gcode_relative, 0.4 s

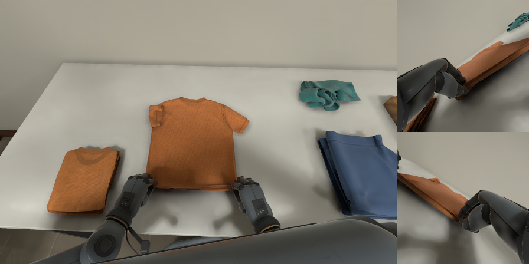R 287 -156 826, 54 15 -83, 84 -2 54, 0, tips 15 44 121, 24 55 124, 6 59 125, -13 55 121. L 346 105 828, 47 -26 -84, -80 28 -53, 0, tips 16 -40 124, 24 -53 125, 6 -51 125, -13 -48 121. Base. Head -9 56. Camera 120 -11 1441, 55 -9 -83, -16 -99 0

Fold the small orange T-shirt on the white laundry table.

T1 G91 G1 X0.0 Y0.0 Z0.0 A0.0 B0.0 C0.0 S13.3
T1 M100 (thumb) 1.4 -4.9 0.8
T1 M100 (index) 0.5 3.3 -0.1
T1 M100 (middle) 0.0 3.0 0.2
T1 M100 (ring) 0.4 3.0 -0.1
